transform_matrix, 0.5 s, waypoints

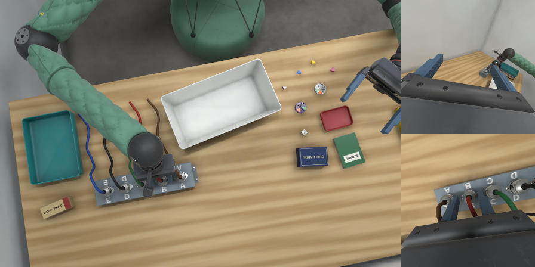R 806 -521 87, 39 -6 -92, -15 -99 0, 43. L 825 14 344, 51 -86 -7, -86 -51 3, 110. Camera 821 -398 1105, -11 4 -99, 34 94 0
right matrix: 0.910 -0.150 0.386 0.806 -0.138 -0.989 -0.059 -0.521 0.391 0.000 -0.921 0.087; gripper: 0.043
left matrix: 0.064 -0.857 0.512 0.825 -0.046 -0.515 -0.856 0.014 0.997 0.031 -0.073 0.344; gripper: 0.110

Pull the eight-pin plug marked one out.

right matrix: 0.910 -0.150 0.387 0.806 -0.138 -0.989 -0.059 -0.521 0.391 0.000 -0.920 0.064
left matrix: 0.064 -0.857 0.512 0.826 -0.047 -0.515 -0.856 0.014 0.997 0.031 -0.073 0.344
